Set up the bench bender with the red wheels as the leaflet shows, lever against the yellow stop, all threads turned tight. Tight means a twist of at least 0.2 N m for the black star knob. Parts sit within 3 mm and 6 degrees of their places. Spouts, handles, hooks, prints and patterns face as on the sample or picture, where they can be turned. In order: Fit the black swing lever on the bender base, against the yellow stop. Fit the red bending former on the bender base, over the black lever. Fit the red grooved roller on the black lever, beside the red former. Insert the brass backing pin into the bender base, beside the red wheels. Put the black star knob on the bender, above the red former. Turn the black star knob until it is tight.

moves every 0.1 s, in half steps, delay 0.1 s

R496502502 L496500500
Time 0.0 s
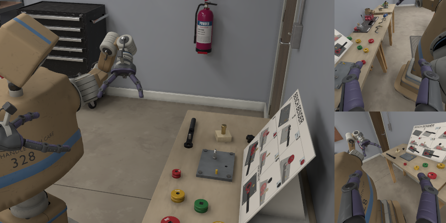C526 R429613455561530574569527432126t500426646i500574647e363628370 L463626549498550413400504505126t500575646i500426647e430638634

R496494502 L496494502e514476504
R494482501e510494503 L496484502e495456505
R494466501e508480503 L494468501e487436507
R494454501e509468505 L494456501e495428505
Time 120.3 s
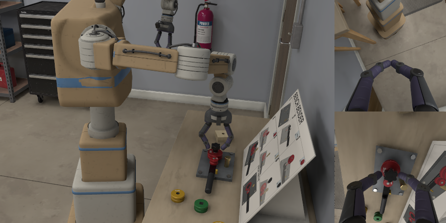C526 R548667531499600500600501498038t500472646i500527646e517577491 L497632704487597479414499551000t500508645i500495646e451542715

R496500498500396500500e507484523
R496498498500394500500
R496498498500392500500
R494498497500394500500
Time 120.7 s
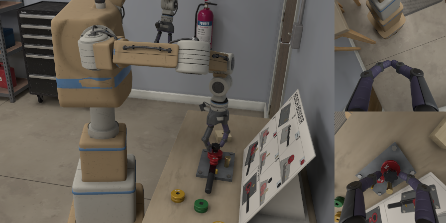C526 R548667532500600500574500568039t500472646i500528647e517573492 L497632704486597479414499551000t500508645i500495646e451543715

R494500497500392500500e505484525
R496500498500392500500
R496498498500394500500
R494498497502394500500
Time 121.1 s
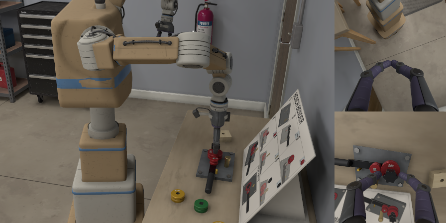C526 R548667532500600500501500600039t500472646i500528647e517568494 L497632704486597479414499551000t500508645i500495646e451543715

R494500497502392500500
R496500498500392498500e504506515
R496498498500394498500
R494500497500392500500e506508519
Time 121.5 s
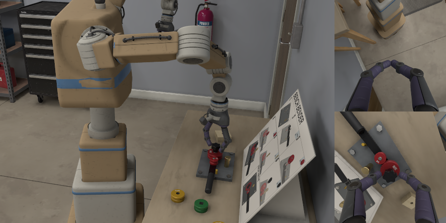C526 R548667532500600501428500570039t500472646i500528647e517566494 L497632704487597479414499551000t500508645i500495646e451543715

R496500498500392500500e506510517
R494500497500392500500e506514517
R494500497500394498500
R496500498500392498500e505510513
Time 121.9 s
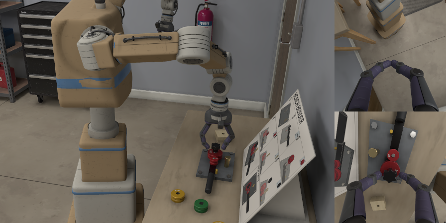C526 R548667532499600500400499496039t500472646i500528647e517566495 L497632704487597479414499551000t500508645i500495646e451543715

R496498498500394500500
R494500497500392500500e505508513
R494498497500392498500e505512513
R495500495500394500500
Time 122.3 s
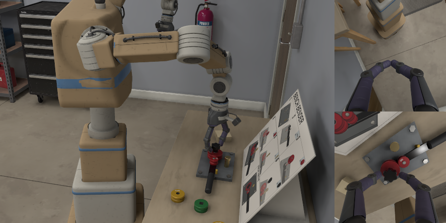C526 R548667532500600500435500424039t500472646i500528647e517566495 L497632704487597479414499551000t500508645i500495646e451543715

R496500498500394500500e506512517
R496498498500398498500t500505500i500495500
R494500497500420500500e505508513
R496500498500450500500i500495500
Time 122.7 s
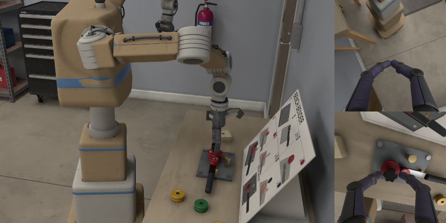C526 R548667532500600500509500400038t500473646i500527647e517566495 L497632704487597479414499551000t500508645i500495646e451542715

R496500498500474500500t500505500i500495500e505516511
Rt500501500i500499500
Rt500512496i500482493
Rt500522490i500466483
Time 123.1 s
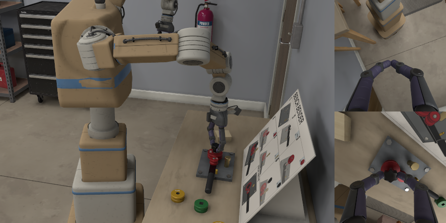C526 R548667532500600500533500406028t500478646i500523647e517567494 L497632704487597479414499551000t500508645i500495646e451543715

Rt500527487i500460478
Rt500525488i500463480
R494498497500512500500t500524489i500464481
R494498497500532500500i500464482
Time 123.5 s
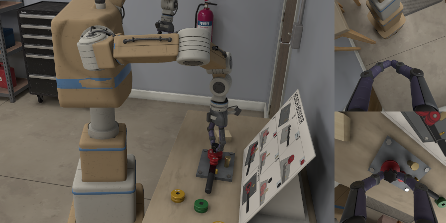C526 R548667532500600500532500405024t500480645i500521646e517567494 L497632704487597479414499551000t500508645i500495646e451543715

R496498498500558500500i500465482
R494498497500586500500t500523490
R494498497500604500500i500465483
R494498497500606500500
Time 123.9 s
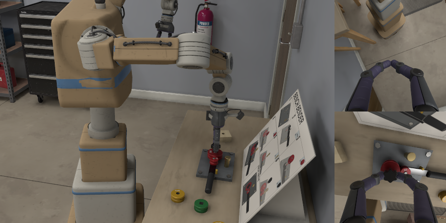C526 R548667532500600500481500402024t500480645i500520646e517569493 L497632704487597479414499551000t500508645i500495646e451543715

R494498497500608500500
R494498497500608500500
R494498497500608502500e506514515
R494498497500606502500t500523490i500467484e504504517 Le529496491
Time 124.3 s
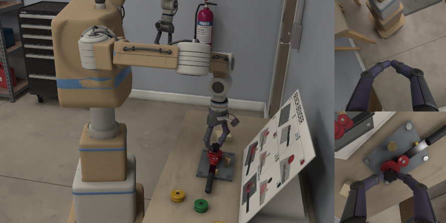C526 R548667532500600500416500447024t500479645i500520646e517574491 L497632704487597479414499551000t500508645i500495646e451543715

R494498497500608500500e506500515
R494498497500608500500t500522491i500468485
R494498497500606500500e506506515
R494498497500608502500e506502519
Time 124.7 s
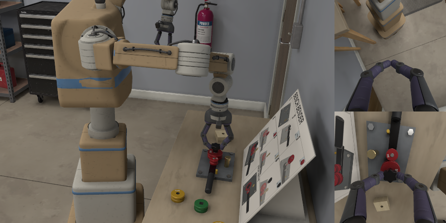C526 R548667532500600500403500524024t500479645i500520646e517575491 L497632704487597479414499551000t500508645i500495646e451543715

R494498497500610502500i500469485e506502519
R494498497500608500500e504506515
R492498497500608500500t500521491i500470486e504502515
R492498497500606502500e508500517
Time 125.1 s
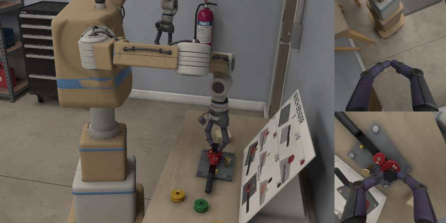C526 R548667532500600500452500588024t500479645i500520646e517574491 L497632704487597479414499551000t500508645i500495646e451543715

R494498497500606502500e506512517
R492498497500608500500e505510513
R492498497500608500500e504504515
R494498497500608502500e508500519
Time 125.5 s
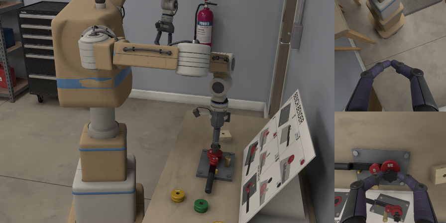C526 R548667531500600500531500595024t500479645i500520646e517575491 L497632704486597479414499551000t500508645i500495646e451543715

R494498497500608502500
R492498499500606500500e506504515
R492498499500608500500e506506515
R494498499500608500500e502514514
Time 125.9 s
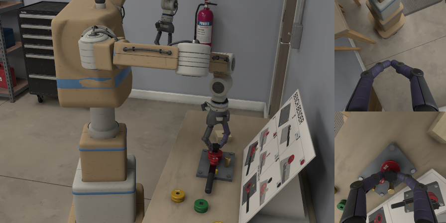C526 R548667531500600500590500543024t500480645i500521646e517575491 L497632704487597479414499551000t500508645i500495646e451543715

R494498499500592500500t500510497i500484495
R494498499500566500500t500501500i500499500
R494498499502540500500t500498500i500502500
Rt500496500i500504500
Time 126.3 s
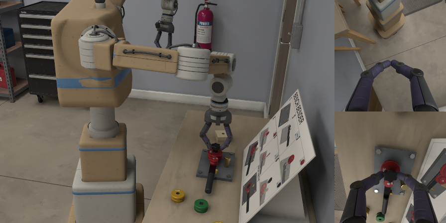C526 R548667532500600500599500485027t500478646i500522647e517577491 L497632704487597479414499551000t500508645i500495646e451543715

R494500497500492500500t500494500i500505500
R494500497500468500500i500505500
R496500498500440500500i500503500
R496498498500414500500e507486523
